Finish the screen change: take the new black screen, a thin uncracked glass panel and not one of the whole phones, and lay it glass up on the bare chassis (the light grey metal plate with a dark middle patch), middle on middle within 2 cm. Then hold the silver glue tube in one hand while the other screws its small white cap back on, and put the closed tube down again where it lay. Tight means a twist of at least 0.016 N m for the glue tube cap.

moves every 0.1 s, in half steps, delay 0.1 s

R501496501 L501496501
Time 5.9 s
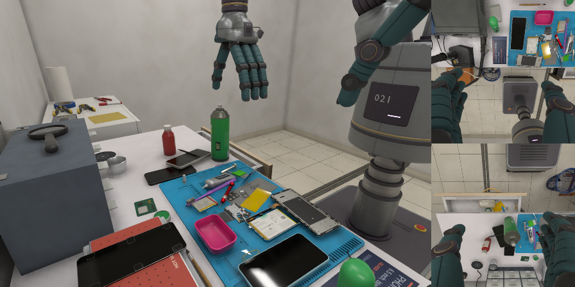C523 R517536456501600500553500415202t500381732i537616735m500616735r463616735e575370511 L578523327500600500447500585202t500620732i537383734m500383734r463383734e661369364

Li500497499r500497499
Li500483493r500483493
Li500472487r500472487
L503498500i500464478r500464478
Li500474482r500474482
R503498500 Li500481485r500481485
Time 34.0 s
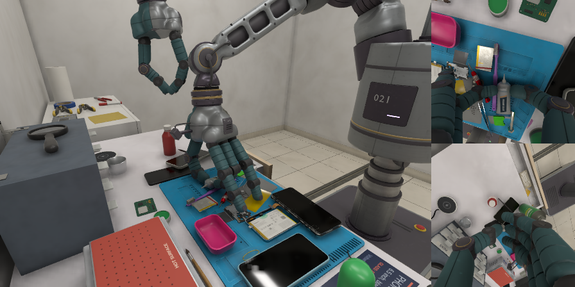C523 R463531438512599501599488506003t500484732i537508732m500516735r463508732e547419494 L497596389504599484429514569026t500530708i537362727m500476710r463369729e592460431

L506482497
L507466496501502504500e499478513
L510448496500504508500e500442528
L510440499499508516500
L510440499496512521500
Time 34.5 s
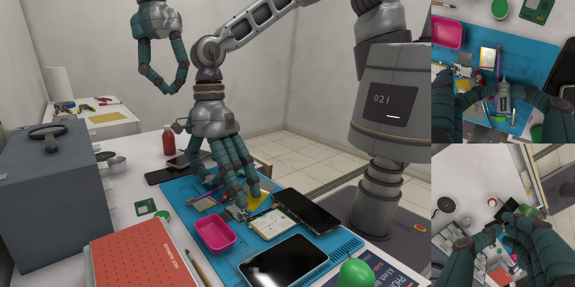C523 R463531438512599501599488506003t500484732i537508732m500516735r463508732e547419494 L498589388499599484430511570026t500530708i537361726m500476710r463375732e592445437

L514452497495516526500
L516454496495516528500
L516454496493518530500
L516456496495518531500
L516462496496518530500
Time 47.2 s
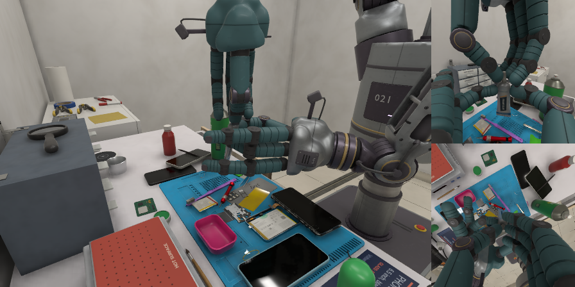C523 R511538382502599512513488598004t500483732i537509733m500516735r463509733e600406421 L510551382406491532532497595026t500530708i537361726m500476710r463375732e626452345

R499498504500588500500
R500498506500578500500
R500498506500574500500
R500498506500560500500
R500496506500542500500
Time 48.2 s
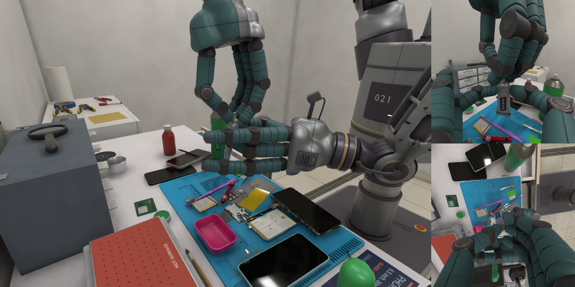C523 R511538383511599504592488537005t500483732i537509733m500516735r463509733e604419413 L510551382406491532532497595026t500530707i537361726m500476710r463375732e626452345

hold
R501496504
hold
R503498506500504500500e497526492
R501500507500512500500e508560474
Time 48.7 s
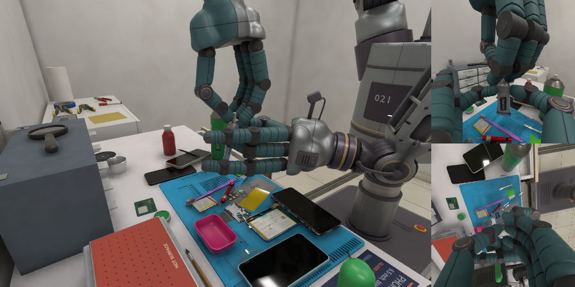C523 R511538382511599505592488536005t500483732i537509733m500516735r463509733e605420412 L510551382406491532532497595026t500530707i537361726m500476710r463375732e626452345

R501500507500516500500t500504499m500491497e518594462
R500502508500516500500e519622460
R503500500500512500500e514628469
R504500499e504592484
hold
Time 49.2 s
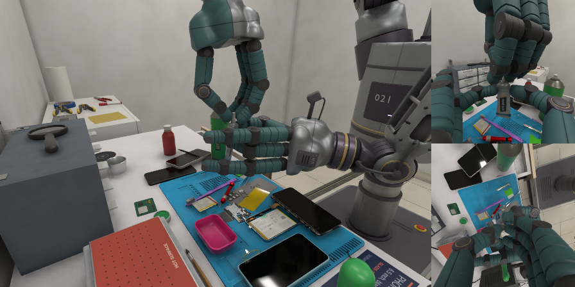C523 R511538383511599503596489525004t500482732i537509733m500515735r463509733e611444403 L510551382406491532532497595026t500530707i537361726m500476710r463375732e626452345

R503498503
Rm500493497
Rm500494498
R501498501t500502499m500497499
Rt500499500m500499500
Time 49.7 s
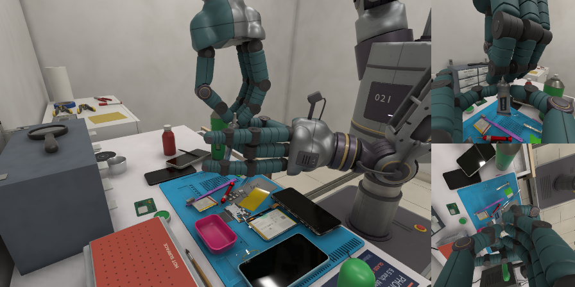C523 R511538382511599503596488525004t500483732i537509733m500515735r463509733e611444403 L510551382406491532532497595026t500530707i537361726m500476710r463375732e626452345

Ri500501500m500501500r500501500
Rt500498500i500502500m500502500r500502500
Rt500498500i500503500r500503500
Rt500496500i500504500m500503499r500504500
Rt500490500i500512501m500508500r500512501
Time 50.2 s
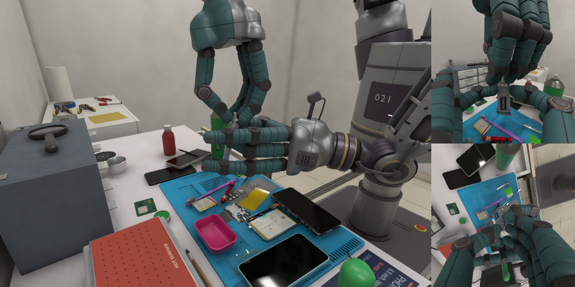C523 R511538382511599503596488525009t500480732i537511733m500518735r463511733e611444403 L510551382406491532532497595025t500530707i537361726m500476710r463375732e626452345

Rt500488500i500513501m500508500r500513501
Rt500494500
Rr500505501
Rt500501500i500502500r500502500
hold
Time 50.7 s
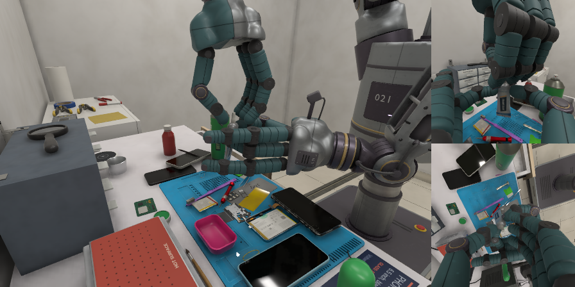C523 R511538382511599503596488525027t500471732i537525734m500526735r463525734e611444403 L510551382406491532532497595025t500530707i537361726m500476710r463375732e626452345

R501494504i500501500r500501500
R501490504
R500482503500496500500
R500470503500490500500
R497456506500482500500
R490448513500472500500e483484511
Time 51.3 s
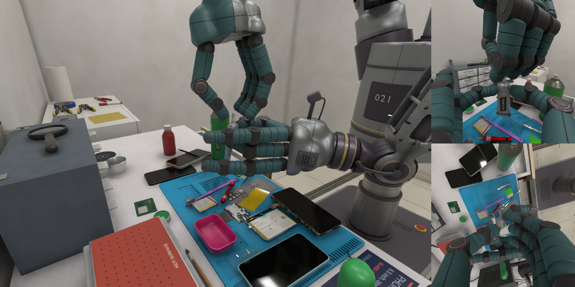C523 R511533383511599504594488531027t500471732i537525734m500526735r463525735e611441404 L510551382406491532532497595025t500530707i537361726m500476710r463375732e626452345

R479456524500466500500e472494514
R465476538499462499500
R466490537499472499500 Le511510489
R480496523499486499500 Le528522471
R497496506 Le542528457
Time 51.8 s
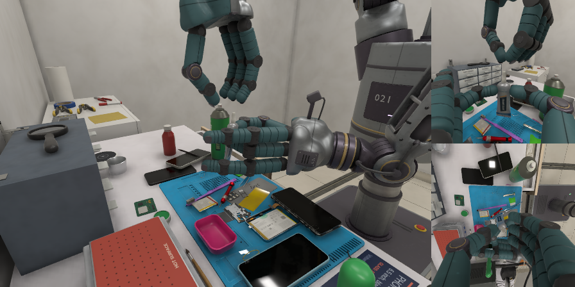C523 R504528389511599506583488554027t500471732i537526734m500526735r463525735e606439407 L509551382405491531532498595025t500530707i537361726m500476710r463375732e629453342

Le548530457
L504496501e551536457
Le551538460
L503496500e551538463
Le551540466
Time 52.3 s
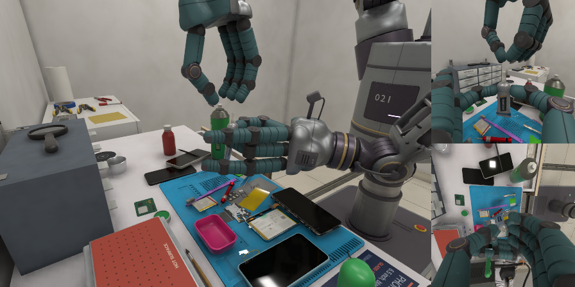C523 R505528389510599506583488554027t500471732i537526734m500526735r463525735e606439407 L510551382405491531532497595025t500530707i537361726m500476710r463375732e641461332

Le551542468
R501496504 Le551546471
Le555552473
Le555552475
L503494500e549552481
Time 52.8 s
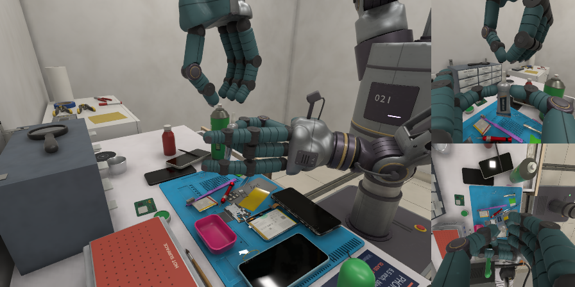C523 R505528389510599506583488554027t500471732i537526734m500526735r463525735e606439407 L510551382405491531532497595025t500530707i537361726m500476710r463375732e655471324

Le549552484
L503496500e554554485
Le552558490
Le548560494
R499496504500498500500 L501498501e544558498
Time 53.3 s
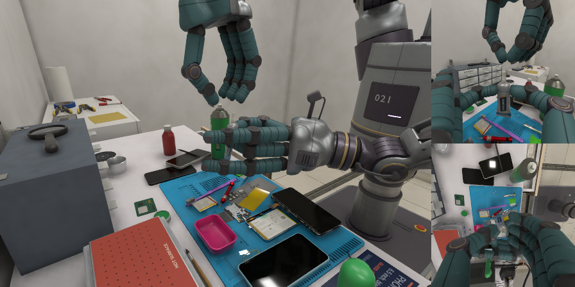C523 R505528389510599506583488554027t500471732i537526734m500526735r463525735e606439407 L510551382406491532532497595025t500530707i537361726m500476710r463375732e669484321

R483496520500486500500 L500500500500496494500e537538497
R464496537500472500500 L497502503501492487500
R452498551499464501500 L496504507503488480500
R452498548499464501500 L494508509504484473500
R458496546499466501500e461510523 L494508509504482470500e499480496
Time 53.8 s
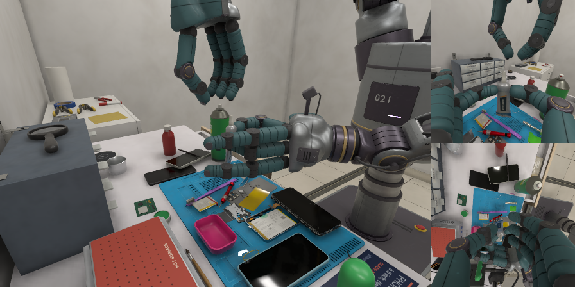C523 R496528397509599509569488571027t500471732i537526734m500526735r463525735e599439410 L508553382403503524523492597025t500530707i537361726m500476710r463375732e675488319

R461494543499468501500 L494508511504484470500e475456497
R458496546499468501500 L493508513504484470500e448428502
R455496546500464503500 L489510511504482467500e422400511
R451496550501462501500 L487512510504482465500e408386522
R451496550499462501500 L487512510504480465500e403380533
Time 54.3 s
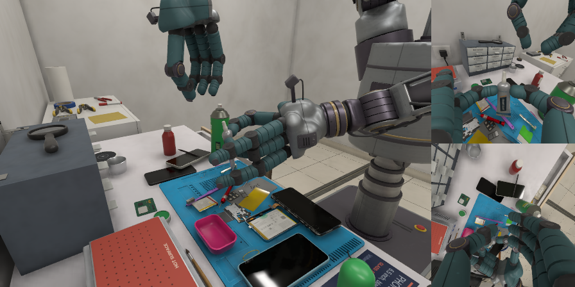C523 R485527407506599511543488589027t500471732i537526734m500526735r463525735e591439416 L506558383405528510505483598025t500530707i537361726m500476710r463375732e663470320

R451496553499462501500 L487512507505480463500
R452496551499462501500 L486512509504480462500
R452498551500462503500e461512531 L486514506504480462500
R451496550500462503500e459514533 L486510506503478463500
R452496551500462503500 L487512504502478460500
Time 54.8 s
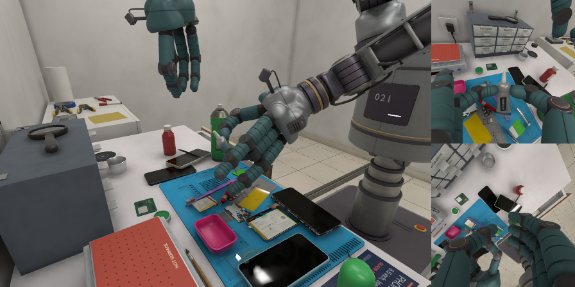C523 R471528420502599512510488599027t500471732i537526734m500526735r463525735e581439423 L504564384417555496482479596025t500530707i537361726m500476710r463375732e642443332

R451492550500462503500 L485508507502478460500
R454496550500462503500 L485508507503480463500
R457496547500464503500 L486510506503480466500
R461496540499468501500e464510537 L487510502503480466500
R468494533499474501500e468514533 L487508502501482467500
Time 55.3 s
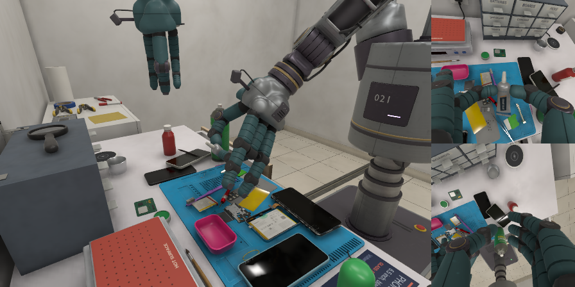C523 R459527431498599511477489597027t500471732i537526734m500526735r463525735e573438431 L501569385438578487461484590025t500530707i537361726m500476710r463375732e623422356

R478496526501482501500e475512526 L484506502501484470500e446474590
R486496517501486501500e482508519 L484508502501484473500e459516553
R494494509 L489516500503480469500e463552529
L489522503503480466500e459572527
L487530504504480465500
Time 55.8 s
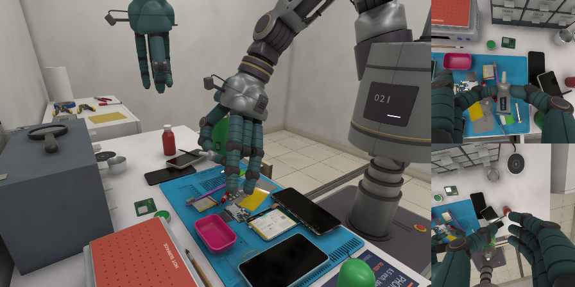C523 R455527436497599511467488594027t500471732i537526734m500526735r463525735e570439435 L498574385463591482444494583025t500530707i537361726m500476710r463375732e612424369

R503496500 L487534504505480466500
L489538506505480469500
L490538507504482473500
L493538507503486477500
L496536501501488482500
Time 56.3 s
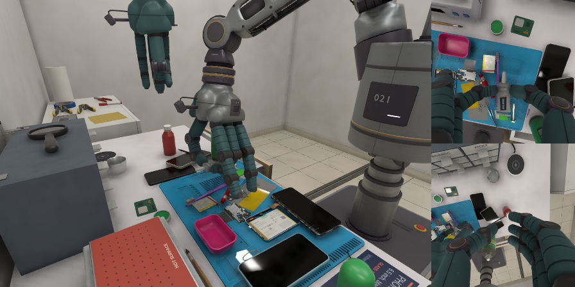C523 R454527436496599511467488594027t500471732i537526734m500526735r463525735e570439434 L496584388494599484432508573025t500530707i537361726m500476710r463375732e601449382

R506496500500500500500 L494534500500490486500
L496536499499492490500
L500536500
L503530497
L503518497
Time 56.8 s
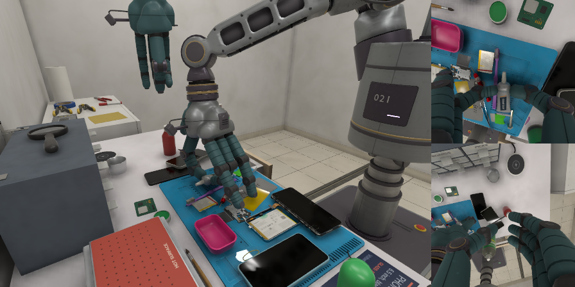C523 R455527435496599511467488594027t500471732i537526734m500526735r463525735e570439434 L496594388505599485429514569025t500530707i537361726m500476710r463375732e597467396

L501508499
hold
hold
hold
hold
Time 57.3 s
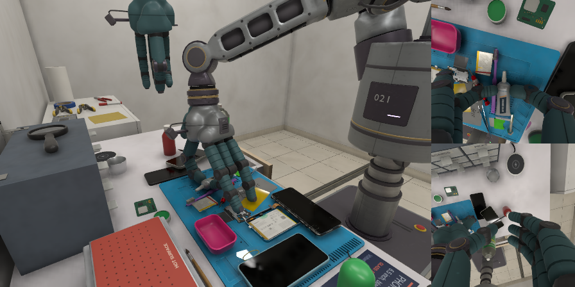C523 R455527436497599511467488594027t500471732i537526734m500526735r463525735e570439434 L495595388504599484429514569025t500530707i537361726m500476710r463374732e597468397

R504494499
hold
R506494497
R506494497
R506494497 L504496501
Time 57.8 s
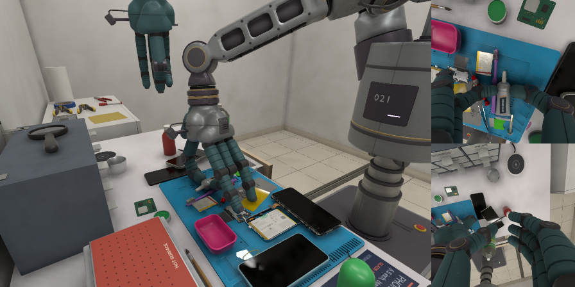C523 R455527435497599511467488594027t500471732i537526734m500526735r463525735e570438434 L495595388504599484429514569025t500530707i537361726m500476710r463374732e597468396

hold
hold
hold
Lt500497499i500498499m500504499
Lt500499500i500499500m500501500r500501500
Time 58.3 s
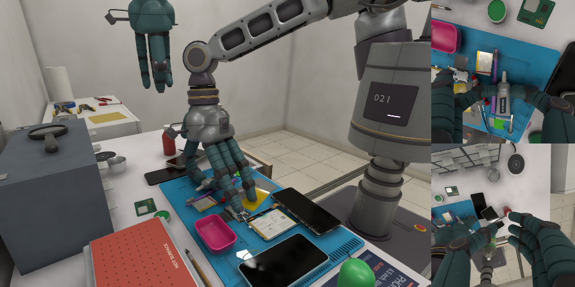C523 R455527435497599511467488594027t500471732i537526734m500526735r463525735e571438434 L495595388504599484429514569025t500530707i537360726m500476710r463374732e597468396

Lt500501500m500499500r500501500
Lt500502500m500499499r500500501
Lt500503500i500498499m500498499r500500501
Lt500503500m500498500r500501500
L504498499t500507500i500488492m500492500r500488493
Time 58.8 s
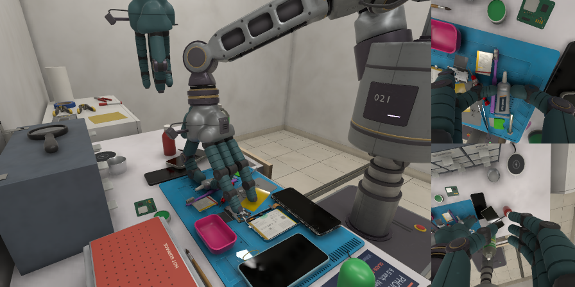C523 R455527435497599511467488594027t500471732i537526734m500526735r463525735e571438434 L495595388504599484429514569031t500532708i537362727m500473710r463373731e597468396

Lt500505500i500483488m500492500r500484491
Li500484488r500471481
Li500486489r500476483
Li500491492r500483488
L503492500i500493494r500491493
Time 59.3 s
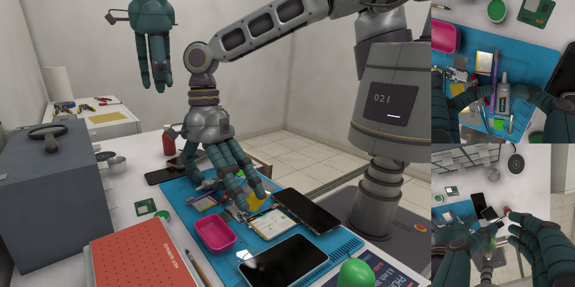C523 R455527435497599511467488594027t500471732i537526734m500526735r463525735e571438434 L495596388503599484429514569043t500537707i537341711m500465710r463340710e597468396

Li500496496
L503490500
L506488500i500499499r500499499
L506482500i500494495
L504478499
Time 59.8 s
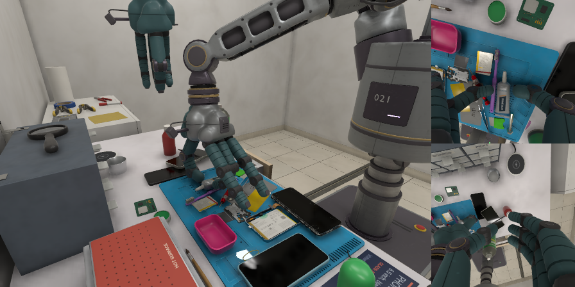C523 R455527435497599511467488594027t500471732i537526734m500526735r463525735e571438434 L495594388503599484429514569044t500538707i537338709m500465710r463336707e597466395

L503470500i500498498
L504458501
L506438500
L506424500
L506416500
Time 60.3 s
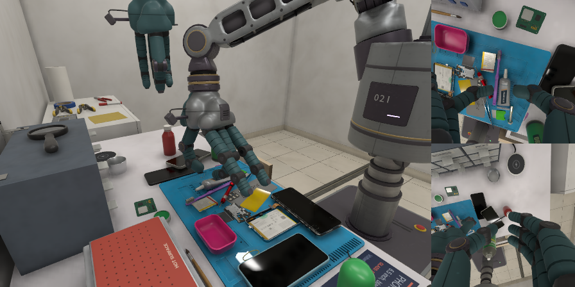C523 R455527435497599511467488594027t500471732i537526734m500526735r463525735e570438434 L495583388502599483429513569044t500538707i537336707m500465710r463336707e598456390

L504418501
L504428499
L504446499
L504472499
hold
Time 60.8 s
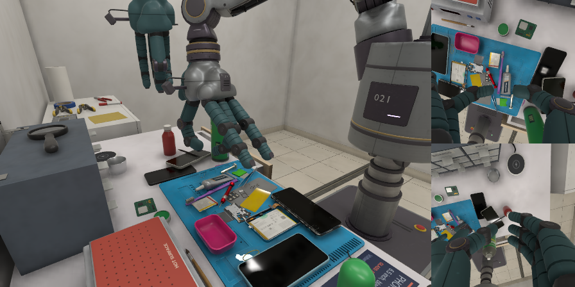C523 R455527435497599511467488594027t500471732i537526734m500526735r463525735e570438434 L495568388503599484429513569044t500538707i537336707m500465710r463336707e599446388

hold
hold
hold
hold
L506494500
L507494499
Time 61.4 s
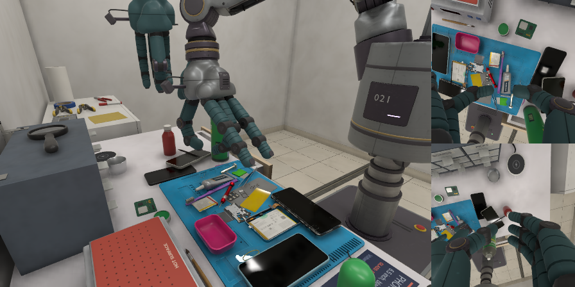C523 R455527435497599511467488594027t500471732i537526734m500526735r463525735e571438434 L495568388503599484429514569044t500538707i537336707m500465710r463336707e599447388

L506494497
hold
hold
hold
hold
